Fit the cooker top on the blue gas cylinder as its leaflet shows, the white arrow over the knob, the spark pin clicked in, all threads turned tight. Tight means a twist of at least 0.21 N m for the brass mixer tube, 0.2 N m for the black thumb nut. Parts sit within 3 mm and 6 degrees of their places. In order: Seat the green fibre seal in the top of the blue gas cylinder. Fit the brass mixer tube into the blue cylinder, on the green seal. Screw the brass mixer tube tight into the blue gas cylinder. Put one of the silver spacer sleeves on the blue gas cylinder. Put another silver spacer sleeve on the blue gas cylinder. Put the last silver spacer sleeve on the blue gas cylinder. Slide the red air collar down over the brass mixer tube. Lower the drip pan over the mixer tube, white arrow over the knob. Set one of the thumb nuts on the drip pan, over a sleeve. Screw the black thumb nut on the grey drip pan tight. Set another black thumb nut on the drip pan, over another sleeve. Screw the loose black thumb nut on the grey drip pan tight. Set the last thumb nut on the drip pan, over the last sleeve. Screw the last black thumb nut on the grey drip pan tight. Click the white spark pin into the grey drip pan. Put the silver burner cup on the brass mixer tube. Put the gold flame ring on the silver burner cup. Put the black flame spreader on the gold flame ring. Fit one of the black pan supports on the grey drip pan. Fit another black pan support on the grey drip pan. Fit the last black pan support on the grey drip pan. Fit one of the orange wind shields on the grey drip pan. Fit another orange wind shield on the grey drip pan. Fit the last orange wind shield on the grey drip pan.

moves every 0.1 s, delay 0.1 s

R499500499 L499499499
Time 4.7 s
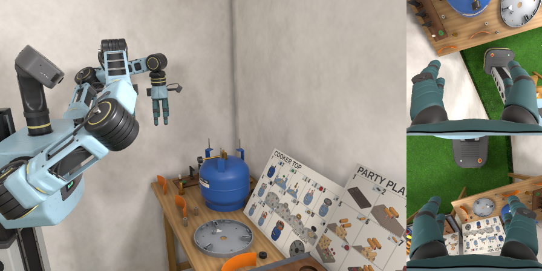C518 R437567497499600500494500600112t519434631i519566631m481566631r481434631e447547430 L453585584500600500507500400112t519566631i519434631m481434631r481566631e380546599

R499498499 L499497499
R499493499e500494501 L499493499e501493500
R499485498e500486500 L499485499e500486500
R498478498e500478500 L498477499e500478500
R498471498e499473501 L498470498e501473499
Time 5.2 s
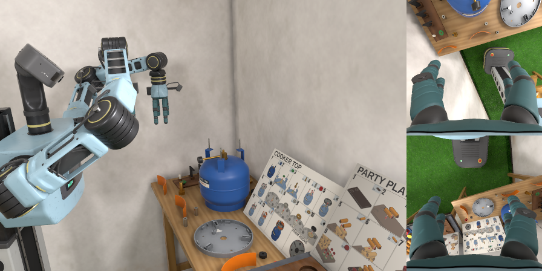C518 R437564497499600500494500600112t519434631i519566631m481566631r481434631e447543430 L453582584500600500507500400112t519566631i519434631m481434631r481566631e380543598

R498468499e499471502 L498467498e501471499
R499467499e499471502 L499467499e501470499
R499470499e500472501 L499470499e501471499
R499472499e500473501 L499472499e501472500
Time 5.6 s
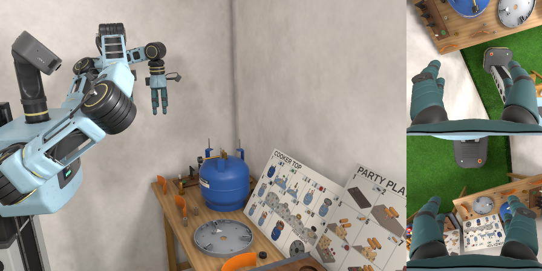C518 R437555497499600500494500600112t519434631i519566631m481566631r481434631e447536430 L453573584500600500507500400112t519566631i519434631m481434631r481566631e380535598

R499473499e500473500 L499472499e501473500
R499472499e500473501 L499472499e501473500
R499473499e500473500 L499472499e501473500
R499473499e500474500 L499473499e501473500
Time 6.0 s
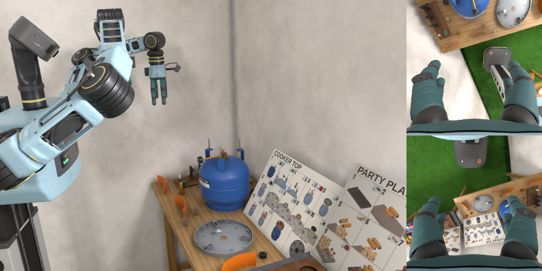C518 R437546497499600500494500600112t519434631i519566631m481566631r481434631e447527430 L453563584500600500507500400112t519566631i519434631m481434631r481566631e380526598

R499474498e500474500 L499473499e501473500
R499474498e500474500 L499474498e500474500
R498474498e501475500 L499474498e500474500
R498475499e501475500 L499475498e500474501
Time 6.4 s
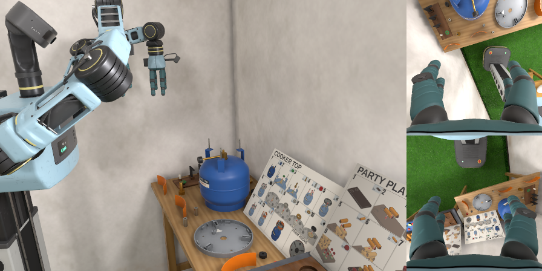C518 R437537497499600500494500600112t519434631i519566631m481566631r481434631e447518430 L453555584500600500507500400112t519566631i519434631m481434631r481566631e380517598

R498478499e502475500 L498477499e500475502
R499484499e502481499 L498483499e500481502
hold
hold
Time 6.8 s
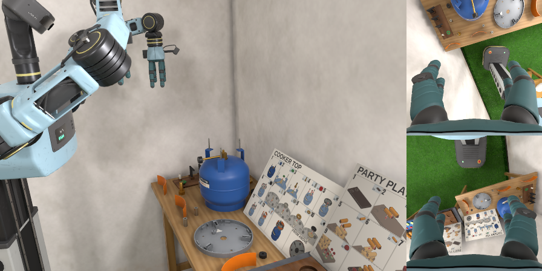C518 R437530497499600500494500600112t519434631i519566631m481566631r481434631e447510430 L453547584500600500507500400112t519566631i519434631m481434631r481566631e380509599

hold
hold
B505503501
B516508504
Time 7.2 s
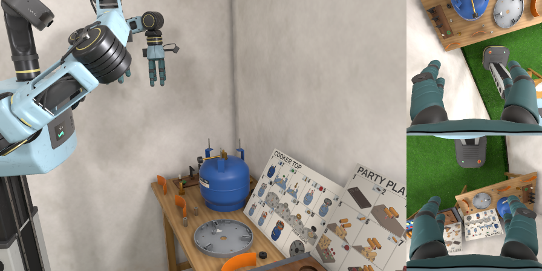C518 R437529497499600500494500600112t519434631i519566631m481566631r481434631e447509430 L453547584500600500507500400112t519566631i519434631m481434631r481566631e380508599

B530515507
B539520509
B540521509
B533517507
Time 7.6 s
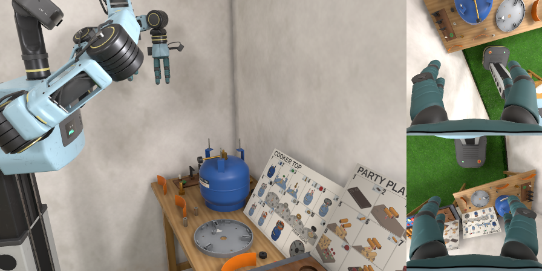C518 R445529503500600500492500600112t519434631i519566631m481566631r481434631e458509437 L459546590501600500509500400112t519566631i519434631m481434631r481566631e387508605

B521511504
hold
hold
hold
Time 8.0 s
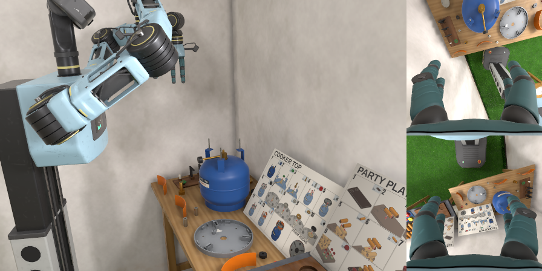C518 R456529511499600500491500600112t519434631i519566631m481566631r481434631e468509443 L469547599500600500510500400112t519566631i519434631m481434631r481566631e394509611

L500500499
hold
hold
hold
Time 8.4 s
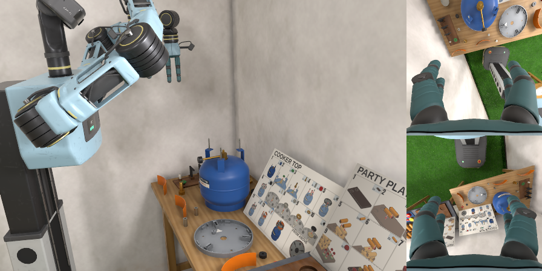C518 R455529510499600500491500600112t519434631i519566631m481566631r481434631e467509444 L468546597500600500510500401112t519566631i519434631m481434631r481566631e395508610

hold
hold
hold
hold
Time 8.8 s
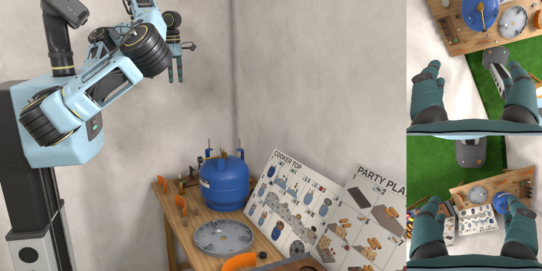C518 R455529510499600500491500600112t519434631i519566631m481566631r481434631e468509444 L468546598500600500510500400112t519566631i519434631m481434631r481566631e395508611

R501500500
hold
L498504500t500489500i500511500m500511500r500489500
L497515503500501498500t500488500i500512500m500512500r500488500
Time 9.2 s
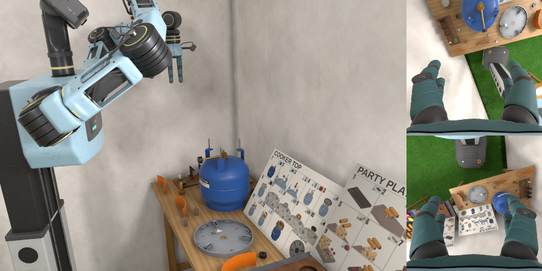C518 R456529511499600500491500600112t519434631i519566631m481566631r481434631e468509444 L469547598500600500510500401112t519566631i519434631m481434631r481566631e395509611

L497531509500502497500t500489500i500511500m500511500r500489500
L498547516500503496500t500489500i500511500m500511500r500489500
L498560521500504495500t500489500i500511500m500511500r500489500e488546519
L499571523501505494500t500489500i500511500m500511500r500489500e483535512
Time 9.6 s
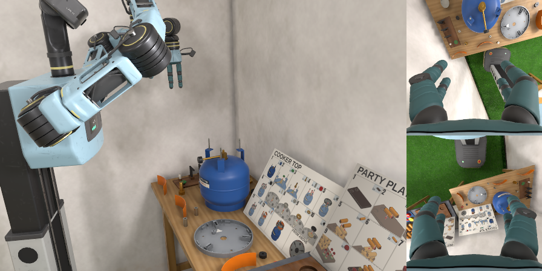C518 R455529510499600500491500600112t519434631i519566631m481566631r481434631e468509444 L468555601503600500508500400090t519552631i519447631m481447631r481553631e393515614

L498577523501505494500t500489500i500511500m500511500r500489500
L497580523501505493500t500489500i500511500m500511500r500489500
L496581525501505493500t500489500i500511500m500511500r500489500
L496581527500505493500t500489500i500511500m500511500r500489500
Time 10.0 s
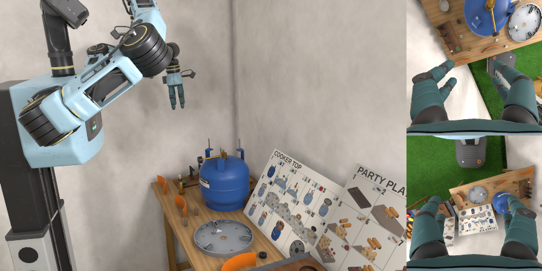C518 R455529511499600500491500600112t519434631i519566631m481566631r481434631e468509444 L468583610510600500502499400059t519536631i519461632m481461632r481539632e386524617

L497582528500505493500t500495500i500510500m500510500r500490500
L497582529500505492500t500496500i500505500m500505500r500495500
L497582529501505492500t500498499i500502499m500502499r500498499
L496582528501505492500t500493498i500507498m500507498r500493498
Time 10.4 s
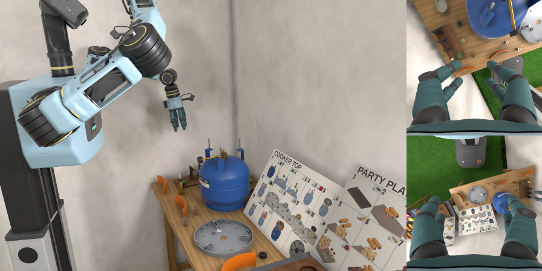C518 R455529511499600500491500600112t519434631i519566631m481566631r481434631e468509444 L468610619517598498496499400042t519529632i519471632m481471632r481529632e387528618

L496581528501505493500t500499500i500502500m500502500r500498500
L496582528500505493500i500501500r500499500
L497581529500505493500
L497579528501504493500
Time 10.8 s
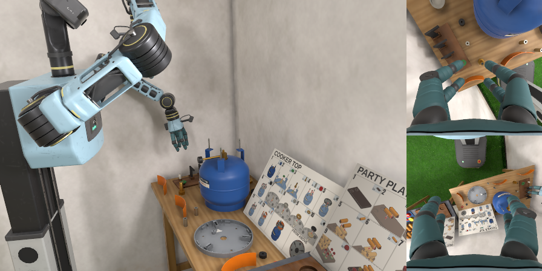C518 R455529510499600500491500600112t519434631i519566631m481566631r481434631e468509444 L467637628524597496490498401037t519526631i519473631m481473631r481527631e393541621

L497573526501504493500
L496563522501503494500
L496551518501502495500
L497537512501501496500
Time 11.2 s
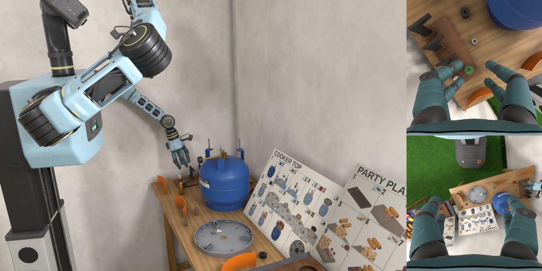C518 R455529511499600500491500600112t519434631i519566631m481566631r481434631e468509444 L467659635530595494485498401038t519527631i519473631m481473631r481527631e398553620

L498525508
hold
hold
L498500500
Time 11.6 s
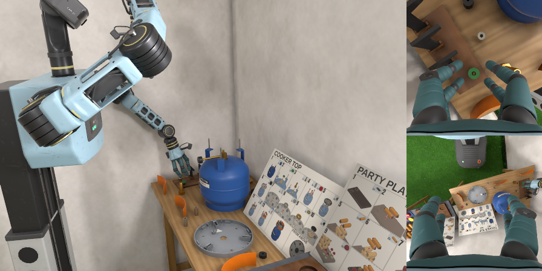C518 R455529511499600500491500600112t519434631i519566631m481566631r481434631e468509444 L466669638533594494484499401038t519527631i519473631m481473631r481527631e400562619

hold
hold
hold
hold
